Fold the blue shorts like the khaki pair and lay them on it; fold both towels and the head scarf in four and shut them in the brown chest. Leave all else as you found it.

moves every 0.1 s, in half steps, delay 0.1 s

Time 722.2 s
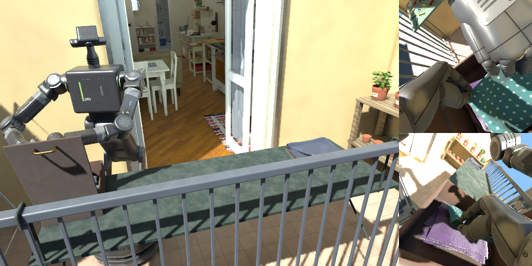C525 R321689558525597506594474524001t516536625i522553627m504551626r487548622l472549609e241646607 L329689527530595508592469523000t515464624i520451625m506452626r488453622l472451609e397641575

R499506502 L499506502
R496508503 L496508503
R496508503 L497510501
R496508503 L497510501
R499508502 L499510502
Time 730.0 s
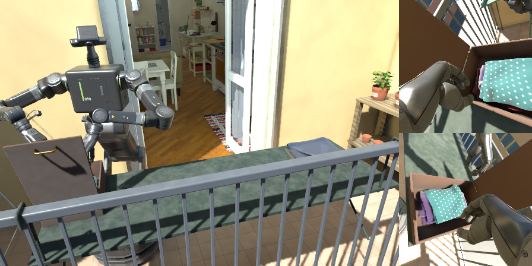C525 R302662557501600500587499451021t515529624i521565625m504565625r487565622l472567609e223626619 L363667541500600501552499585021t515471624i521435625m504435625r488435622l473433609e450635587

R493484501499516502500 L531494518499484502500
R497490501500508500500 L518494509
hold
hold
hold
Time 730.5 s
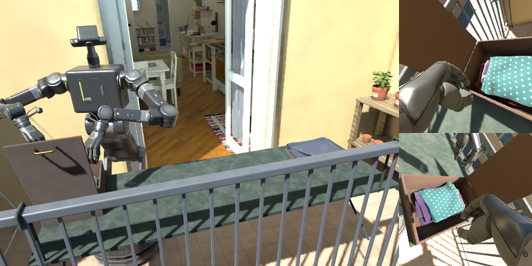C525 R301660557500600500583500444021t515529624i521565625m504565625r487565622l472567609e222625619 L367667543499600500546500589021t515471624i521435625m504436625r488435622l473433609e453635589

hold
R495484497502506501500t500497500i500503500m500503500r500504500l500503500
R489468490503514499500
R479446483505524498500e495474493
R475432479507530499500 Le502494496
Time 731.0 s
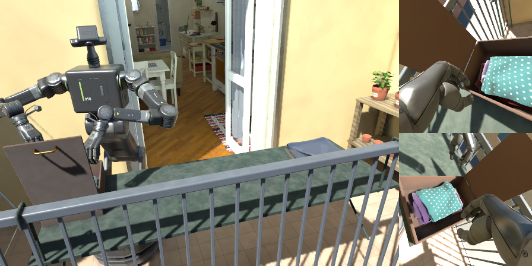C525 R299655555501600502578500438026t515526624i521568625m504568625r487569622l472570609e222622619 L367667543499600500546500589021t515471624i521435625m504436625r488435622l473433609e453635589

R472424475507534499500
R472422475507534499500
R472424475508534497500 L501500503
R474424476508534497500
R474426476508534497500
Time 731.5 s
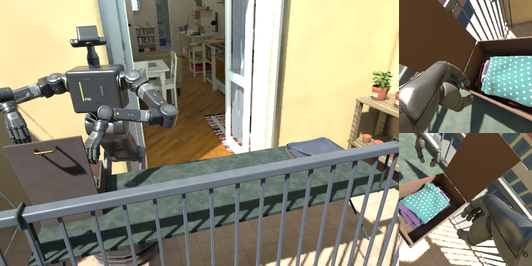C525 R291637549504600508557504418027t515526624i521568625m504568625r487569622l472570609e222615614 L367667543499600500546500589021t515471624i521435625m504436625r488435622l473433609e453634589

R473424478510534498500
R473424478510534498500
R475424479509534496500
R475426479510532494500
R474426480510532494500
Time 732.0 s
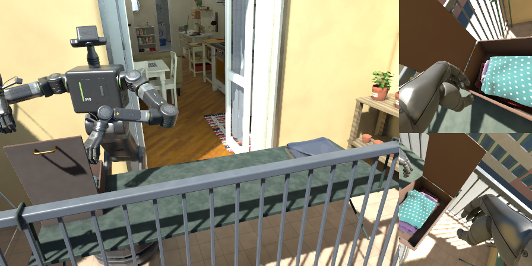C525 R285619543511598515531510406027t515526624i521568625m504568625r487569622l472570609e225608608 L367667543499600500546500589021t515471624i521435625m504436625r488435622l473433609e453634589

R472426479510532494500
R472426479510534494500
R474426480510534494500
R478428482509532496500
R480440486509526496500e515458483 Le500498500
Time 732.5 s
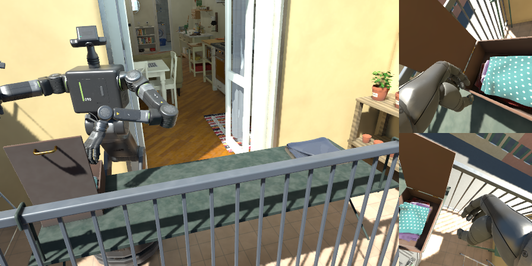C525 R278601537522596518504518402027t515526624i521568625m504568625r487569622l472570609e229599601 L367667543499600500546500589021t515471624i521435625m504436625r488435622l473433609e453634589

R487456491506518496500e508462493 Le500498500
R493476496503510499500e502476501
hold
hold
hold
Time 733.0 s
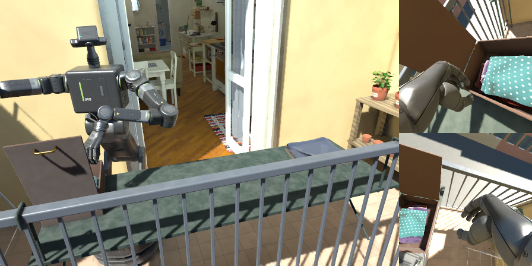C525 R276595536525595519496521402027t515526624i521568625m504568625r487569622l472570609e231594600 L367667543499600500546500589021t515471624i521435625m504436625r488435622l473433609e453634589

hold
B502501504
B509506516
B518512533
R508498493 L506502496500500500500 B527518549
R513500488502500501500 B534523562
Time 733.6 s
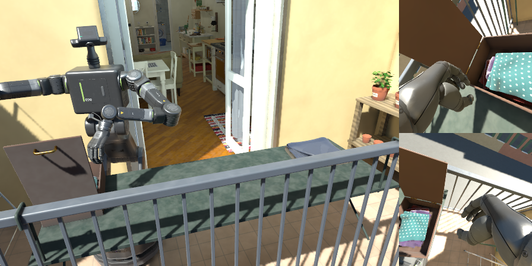C525 R289595525523595521504520402027t515526624i521568625m504568625r487569622l472570609e239594584 L379666540500600500539500592021t515471624i521435625m504436625r488435622l473433609e462634591

B538526569
L504500497 B539527571
B537526568
B532523560
B525517547
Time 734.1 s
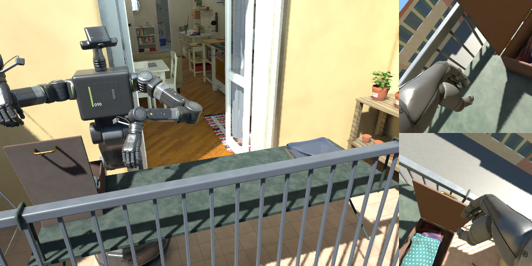C525 R337595494517595527527521406027t515526624i521568625m504568625r487569622l472570609e272594541 L421667530499600500516500599021t515471624i521435625m504435625r488435622l473433609e487634601

B517511532
hold
hold
hold
hold
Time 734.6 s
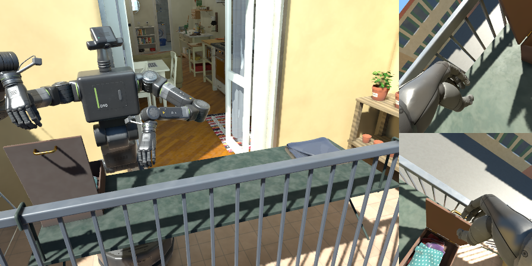C525 R347595490516595527532521408027t515526624i521568625m504568625r487569622l472570609e281594533 L429666531500600500510500599021t515471624i521435625m504436625r488435622l473433609e492634604

hold
hold
hold
hold
hold
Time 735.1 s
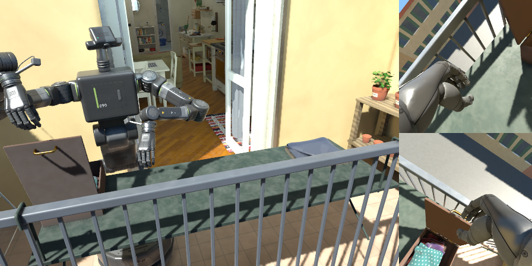C525 R348595489516595527532521408027t515526624i521568625m504568625r487569622l472570609e281594532 L429667530500600500510500599021t515471624i521435625m504436625r488435622l473433609e492634604

hold
hold
R503500495503502499500
R507502486504502500500
R510504476507504499500
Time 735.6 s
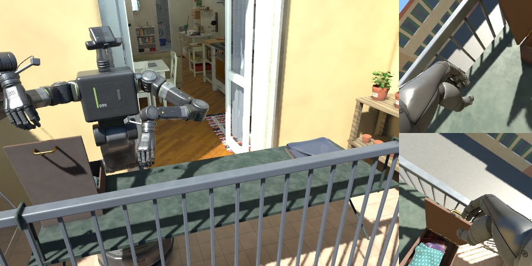C525 R348595488516594529532522408027t515526624i521568625m504568625r487569622l472570609e282594532 L429667530500600500510500599021t515471624i521435625m504436625r488435622l473433609e492634604

R511508470510506498500
R512512468510508498500
R511516470512508499500
R510520471514508498500
R509526473518508496500
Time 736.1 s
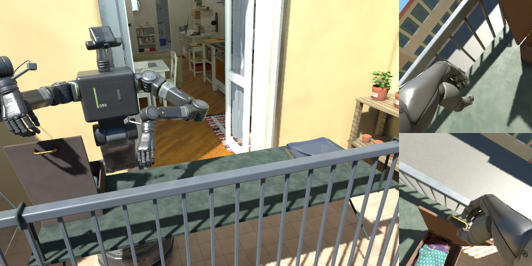C525 R350599480519591537527532409027t515526624i521568625m504568625r487569622l472570609e289594529 L429667530500600500510500599021t515471624i521435625m504436625r488435622l473433609e492634604

R509530478518508496500
R507532481517508497500
R504528488514506498500
R503520495510506498500
R500510500505504498500
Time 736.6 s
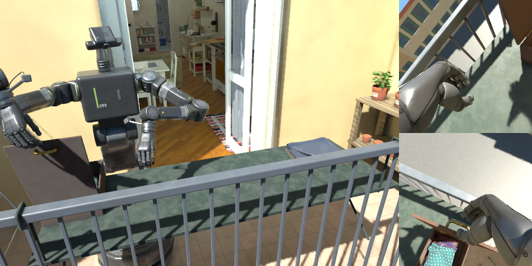C525 R352606476524584548522543413027t515526624i521568625m504568625r487569622l472570609e293596527 L429667530500600500510500599021t515471624i521435625m504436625r488435622l473433609e492634604

R501502503
hold
hold
R501502498502500501500t500502500m500499500r500497500l500497500
R500506496506500501500t501508498i500496499m500498499
R499514493512502499500t500502500i500498500m500498500
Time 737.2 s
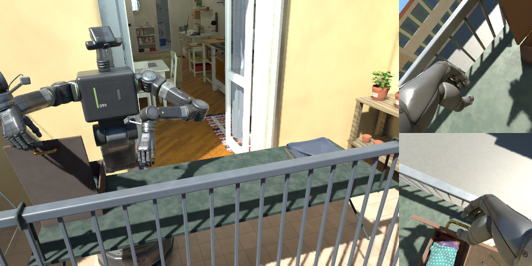C525 R352607475525583549522545413026t515527624i521568625m504567625r487568622l472569609e294596526 L429667530500600500510500599021t515471624i521435625m504436625r488435622l473433609e492634604

R499518493516502499500t500505499i500497499m500498499
R499524493519504498500t501512497i499494499m500496499
R500524496521502499500t500501500i499500500m500499500
R501524498521504499500t500506499i500497500m500498500
R501524503519504498500t499491502i500503501m500501501
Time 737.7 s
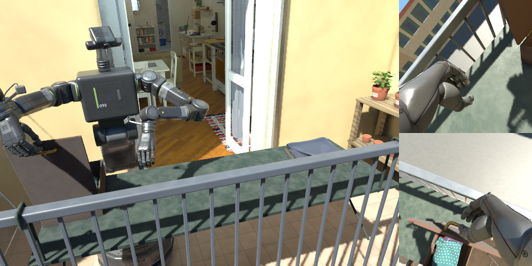C525 R352613474527575561521557421012t516536622i520563624m504564625r487566622l472567609e299597525 L429667530500600500510500599021t515471624i521435625m504436625r488435622l473433609e492634604

R501524507516504499500
R502522510516504499500
R501516512512502499500t500497501
R502512510509502500500
R501504507
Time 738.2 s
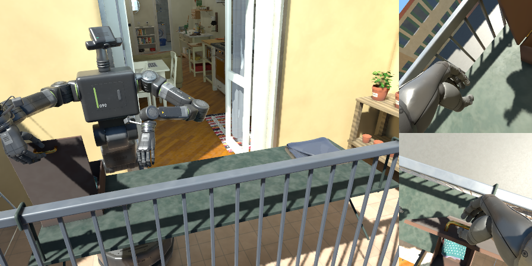C525 R352618475529566569519567428021t515528624i521565625m504564625r487566622l472567609e301600524 L429667530500600500510500599021t515471624i521435625m504436625r488435622l473433609e492634604

hold
hold
hold
R500498504
R500500504501500498500
R501502507
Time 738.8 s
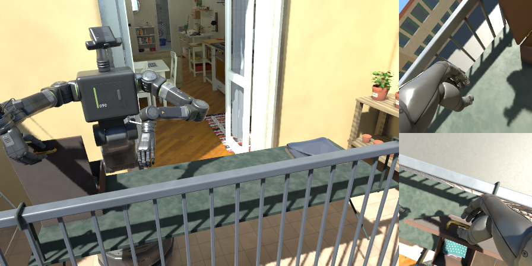C525 R353619476530565570519568429021t515528624i521565625m504564625r487566622l472567609e301600524 L429667530500600500510500599021t515471624i521435625m504436625r488435622l473433609e492634604

R500504509502500501500
R501506512502500501500
R501506512e491498500
R501506512503500499500e487494503
R500504509e489496504
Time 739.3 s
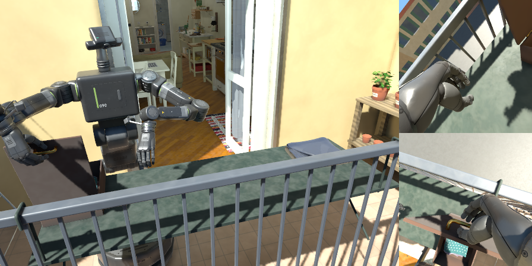C525 R353620478530564571519569430021t515528624i521565625m504564625r487566622l472567609e298601525 L429667530500600500510500599021t515471624i521435625m504436625r488435622l473433609e492634604

R502506510502500501500e495500502
R502504510502500501500
hold
R500502504
hold
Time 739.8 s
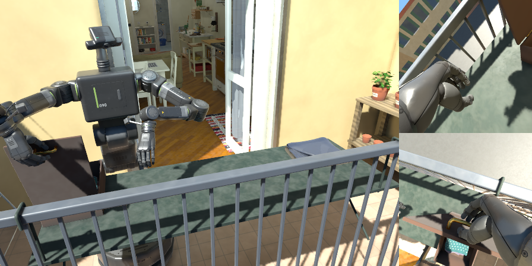C525 R353622479530563572518570431020t515529624i521565625m504564625r487566622l472567609e297601525 L429667530500600500510500599021t515471624i521435625m504436625r488435622l473433609e492634604

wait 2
Rt500505500i500496500m500495500r500494500l500495500
hold
Ri500496500m500495500r500494500l501495500
Rt500504500i500495500m500495500r500494499l501495500
Rt500504500m500495500r500494500l500495500
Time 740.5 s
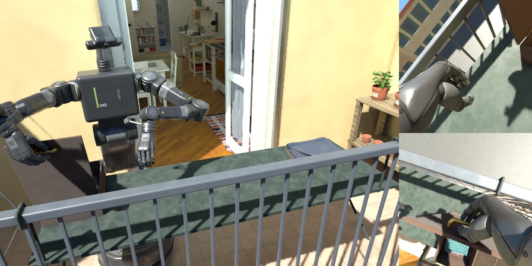C525 R353622479530563572518570431011t515534624i521561625m504559625r487560622l472562609e297601525 L429667530500600500510500599021t515471624i521435625m504436625r488435622l473433609e492634604

Rt500504500i500495500m500495500r500494500l500495500
Rt500505500i500495500m500495500r500495500l500495500
Rt500501500i500499500m500499500r500496500l500495500
Rt500509497i500495498m500499499
Rt501517493i500491496m500498498
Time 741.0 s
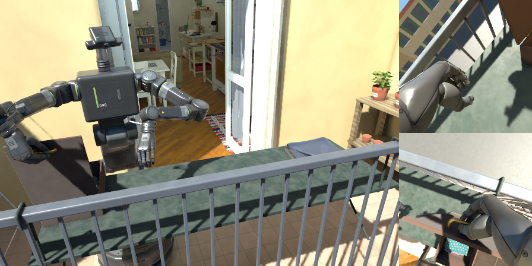C525 R353622479530563572518570431004t515537625i521557626m504553625r487552622l472554609e297601525 L429667530500600500510500599021t515471624i521435625m504436625r488435622l473433609e492634604

Rt502522490i499488495m501496497
Rt502519492i499487495
Ri499484493m500496498r500499500l500499500
Ri500483493
Rt501514494
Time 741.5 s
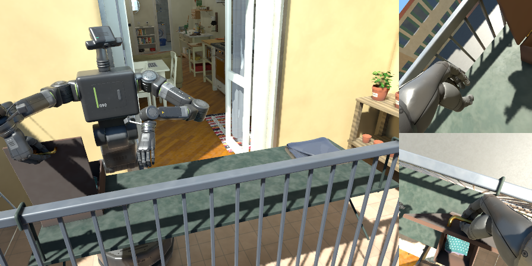C525 R353622479530563572518571431000t516543622i521558626m504550623r487550622l472552609e297601525 L429667530500600500510500599021t515471624i521435625m504436625r488435622l473433609e492634604

Rm500498499
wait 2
R499490511498500499500
R497486519495500497500
R494484530490500497500
R492482538488498496500
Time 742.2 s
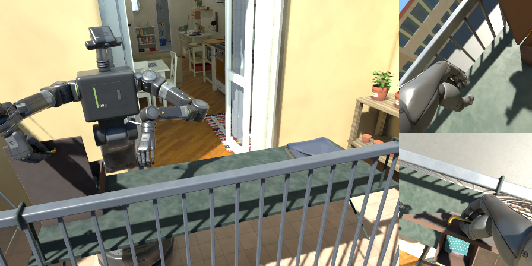C525 R352622481530564571518569430000t516543622i522558626m504550623r487550622l472552609e293603527 L429667530500600500510500599021t515471624i521435625m504436625r488435622l473433609e492634604

R489482544487498498500
R489478544487498498500
R489480544487498498500
R489482544488498496500t501514495i497482493m501498500
R489486544488498496500
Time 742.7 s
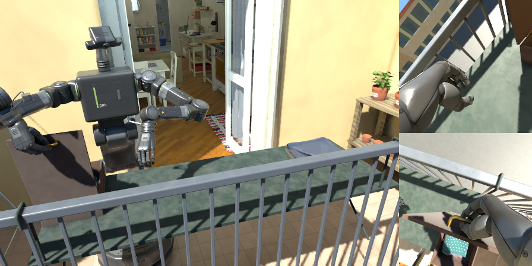C525 R350619491530571564520561423000t516543622i522558626m504550623r487550622l472552609e281605532 L429667530500600500510500599021t515471624i521435625m504436625r488435622l473433609e492634604

R491486545488500496500
R491488545488500496500i500481492m500496498r500499500l500499500
R489490544488498496500
R489490544487498498500e459494529
R491492545487498498500
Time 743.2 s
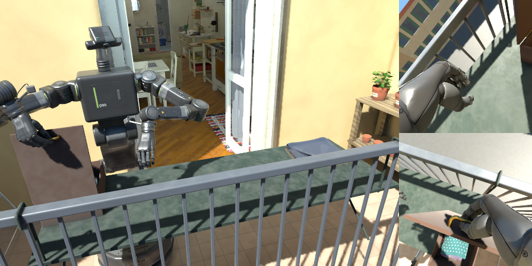C525 R347618501531576557522552418000t515543623i521558626m504550624r487549622l472551609e271606538 L429667530500600500510500599021t515471624i521435625m504436625r488435622l473433609e492634604

R490492547487500498500
R490492547487498498500
R490494547487498498500
R491496545487498498500
R491498545487500498500
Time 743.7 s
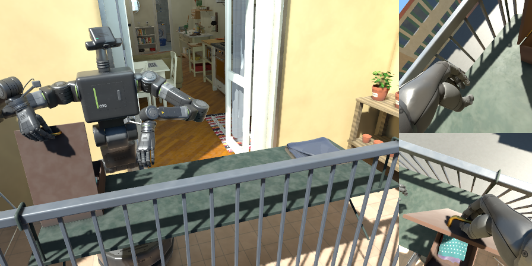C525 R344618512532581548523543413000t515543623i521558626m504550624r487549622l472551609e262605546 L429667530500600500510500599021t515471624i521435625m504436625r488435622l473433609e492635604

R491498545488498496500
R490498547490498497500
R489500544489498499500
R491500536489500499500
R495500529492500498500
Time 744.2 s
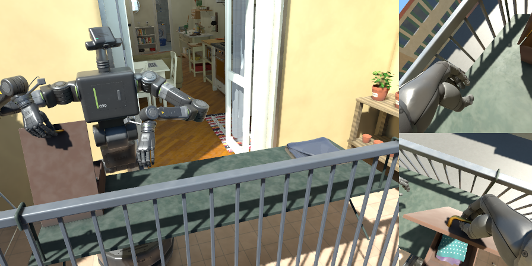C525 R342620522533585540524534409000t515543623i521558626m504550624r487549622l472551609e254604555 L429667530500600500510500599021t515471624i521435625m504436625r488435622l473433609e492635604

hold
hold
hold
hold
R500492504
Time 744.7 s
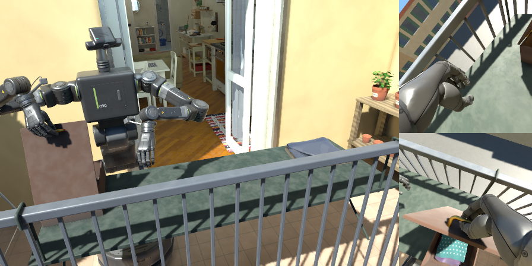C525 R341621524534586538524532408000t515543623i521558626m504550624r487549622l472551609e253604557 L429667530500600500510500599021t515471624i521435625m504436625r488435622l473433609e492635604

hold
R500496504
R499498502
hold
Rt503514494i499481492r500499500
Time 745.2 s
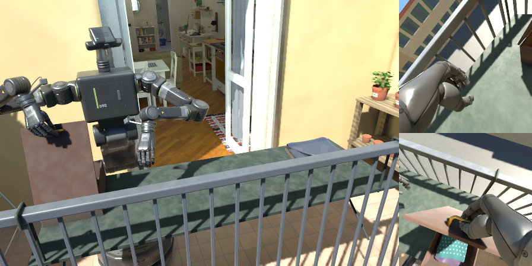C525 R341621524534586538524531408000t516543623i521557626m504550624r487549622l472551609e253604558 L429667530500600500510500599021t515471624i521435625m504436625r488435622l473433609e492635604

hold
hold
R501496503
hold
R502498501
R502500501
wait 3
R502498501
R503498499 B499500499
R504498496500498500500 B498500499
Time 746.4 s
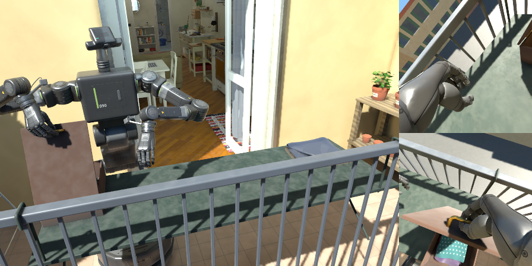C525 R341621523534586538524531408000t517542623i522555625m504548623r487548622l472551609e253604558 L429667530500600500510500599021t515471624i521435625m504436625r488435622l473433609e492635604

R505498494 B496501498
R507498490 B495501497
R510498489500498500500 B494501496
R511496487 B493501496
R510496485 B492501496
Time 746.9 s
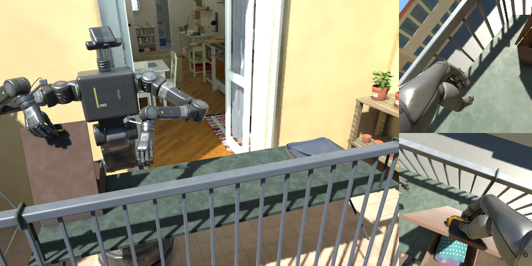C525 R341622523534586539524532408000t517542623i522554625m504548623r487548622l472551609e254605559 L428667532500600500511500599021t515471624i521435625m504436625r488435622l473433609e491635605

R512496481500498500500 B491501495
R514496480 B490501494
R515496479498496499500 B489502494
R514496476 B488502493
R515496474498496499500 B488502493
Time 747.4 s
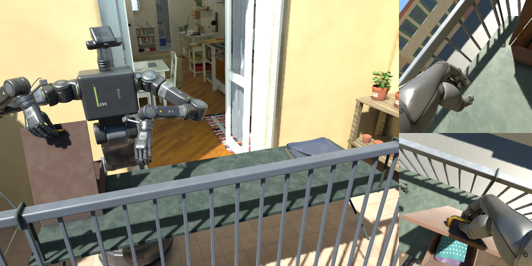C525 R341622523534586539525531408000t517542623i522555625m504548623r487548622l472551609e255606561 L425667536500600500513500599021t515471624i521435625m504436625r488435622l473433609e490635608

R519496471 B487501492
R520496470500496500500 B486502492
R518496469 B485502491
R519496467499496502500 B485502491
R521496466499496502500 B484502491
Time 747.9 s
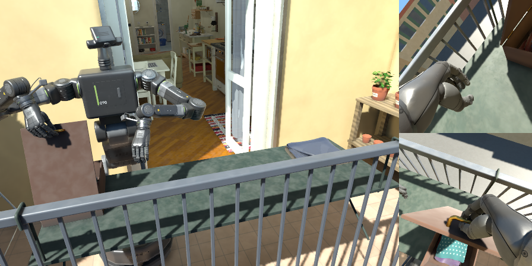C525 R341622523534586538524532408000t517542623i522555625m504548623r487548622l472551609e258608565 L421667541500600500516500599021t515471624i521435625m504436625r488435622l473433609e488635612

R520496465500496500500 B483503491
R520496465498496499500 B483503490
R522496464498496499500 B483502489
R521496462498496499500t501514495m500499500 B483502489
R520496461500496500500 B482502490
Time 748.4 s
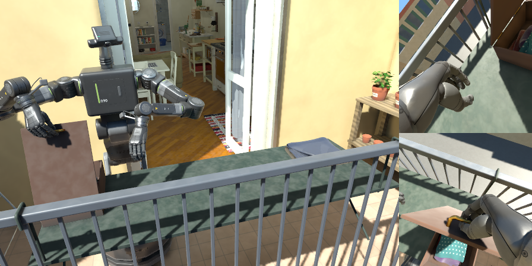C525 R341622523533586538524531408000t517542623i522555625m504548623r487548622l472551609e262608570 L417667548500600500520500598021t515471624i521435625m504436625r488435622l473433609e485635616

R520496461500496500500e533494474 B482503490
R521496462500496500500e532494476 B482503490
R521496462498496499500e531494478 B482503489
R522496460498496499500 B482502489
R521496462498496499500 B482502490
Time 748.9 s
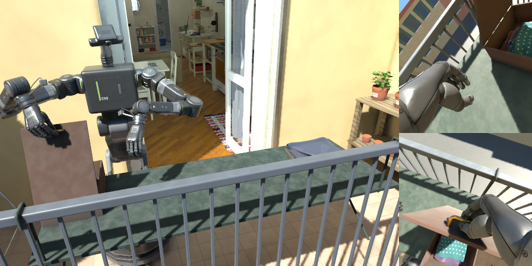C525 R341622524533586538524532408000t517542624i522555625m504548623r487548622l472551609e267607577 L412667556500600500523500597021t515471624i521435625m504436625r488435622l473433609e483634622

R520496461500496500500 B483502490
R519496462500496500500 B483503490
R519496462500496500500 B483503490
R518496464498496499500 B483503490
R517496466498496499500 B484502491
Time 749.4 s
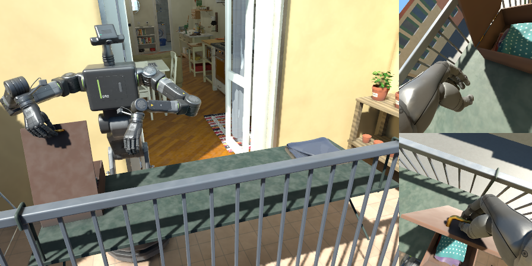C525 R341622523533586539524532408000t517542624i522555625m504548623r487548622l472551609e274606583 L408667563500600500527500596021t515471624i521435625m504436625r488435622l473433609e482634627

R517496466 B485502491
R517496466500498500500 B485502491
R516496468500496500500 B485502491
R514496471 B486502492
R512496472498498499500 B487502493
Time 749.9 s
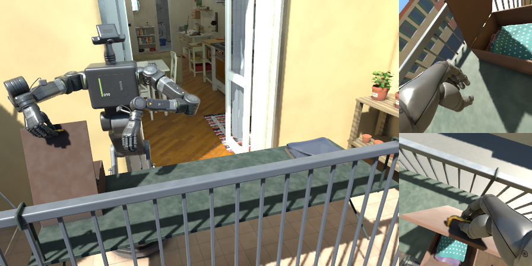C525 R341622524533586539524532408000t517542624i522555625m504548623r487548622l472551609e280603589 L405667570500600500530500595021t515471624i521435625m504436625r488435622l473433609e480634631

R511496474498498499500i498482492l500499500 B488502493
R510496476 B489501494
R510494480500498500500 B490501494
R509492482498496499500 B491501495
R508492484 B492501495
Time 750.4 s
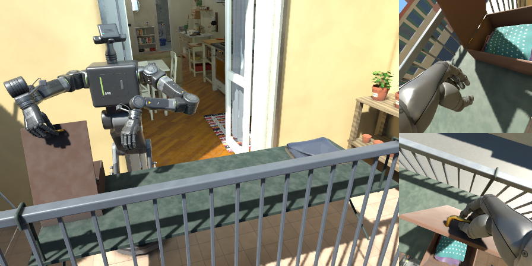C525 R340622524534586539523532408000t518542624i526554625m504547623r487548622l472550609e286601594 L402667575500600500532500595021t515471624i521435625m504436625r488435622l473433609e479634634

R507492486 B493501496
R505492489 B494501496
R504492493 B495501497
R503492495500498500500 B496501498
R502492496 B497500499
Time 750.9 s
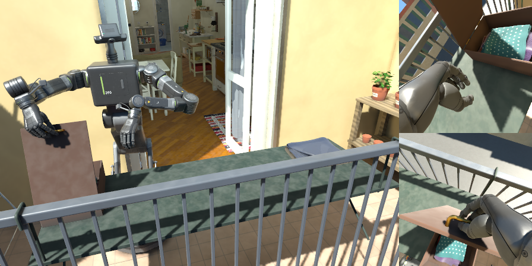C525 R340622524534586538523532408000t518542624i526554625m504547623r487548622l472550609e290599596 L401667578500600500533500594021t515471624i521435625m504436625r488435622l473433609e479634636

hold
R501492503t501515494i493482491
hold
hold
hold
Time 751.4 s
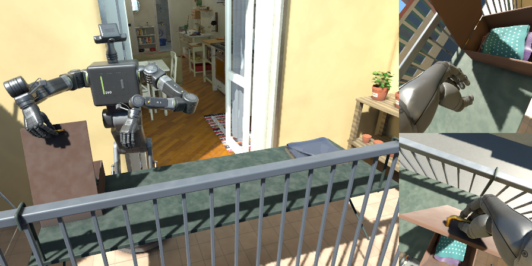C525 R340622523533586538523532408000t518542624i525554625m504547623r487548622l472550609e291599596 L401667578500600500533500594021t515471624i521435625m504436625r488435622l473433609e479634636

R497496510496500498500
R496502518494500499500
R491508531489498499500
R489512539486498497500
R488516543486498497500
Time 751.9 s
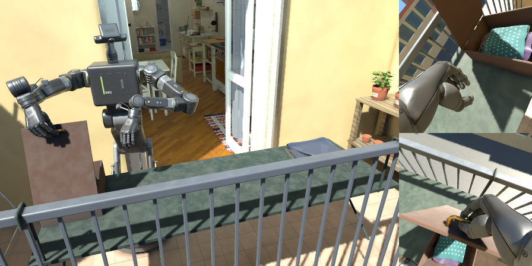C525 R339624528534588532524525406000t518542624i525553625m504547623r487548622l472550609e282604599 L401667578500600500533500594021t515471624i521435625m504436625r488435622l473433609e479634636

R488516543487500498500
R488516541487500498500
R489518539487498498500t502516494i495483492
R489518539488498496500
R488518541490498497500
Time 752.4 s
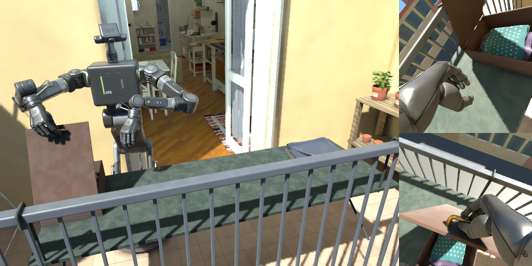C525 R337628537535591522524514404000t517543623i522552624m504547623r487548622l472550609e268612607 L401667578500600500533500594021t515471624i521435625m504436625r488435622l473433609e479634636

R487520540489500499500t500519491i498490496
R488520538487500498500r500499500
R488522537487500498500
R488522537487500498500m500498499
R488524537487500498500r501498499
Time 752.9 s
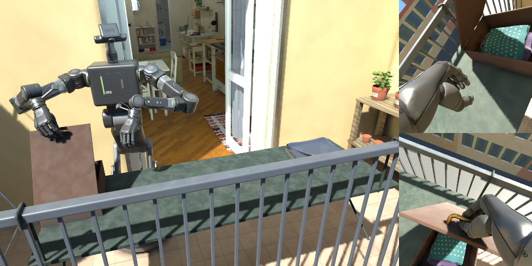C525 R334634546536592513525503403000t516545623i521554625m504548623r487548622l472550609e258617616 L400667578500600500533500594021t515471624i521435625m504436625r488435622l473433609e479634636

R489526535487500498500e462510539
R490526533489500499500e465508539
R489528535489500499500r500497498e467508539
R488528532489500499500e469512540
R489530530489500499500e471510539
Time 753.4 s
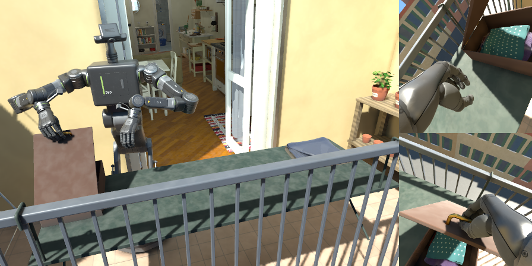C525 R332641554537593503525493403000t516545623i521554625m504547623r487548622l472550609e250620626 L400667578500600500533500594021t515471624i521435625m504436625r488435622l473433609e479634636

R490524524490500497500e477506533
R493518519
R496510509498502499500
R496502503500502500500
hold
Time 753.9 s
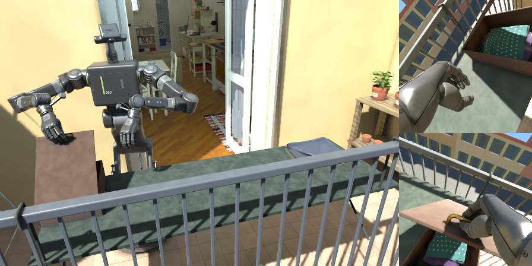C525 R331645558538592498525487404000t516545623i521553625m504547623r487548622l472550609e246621631 L400667578500600500533500594021t515471624i521435625m504436625r488435622l473433609e479634636

hold
R496506503497500501500
R494514508496500500500
R493524514494502499500
R491530518494502499500
R490536520491502500500
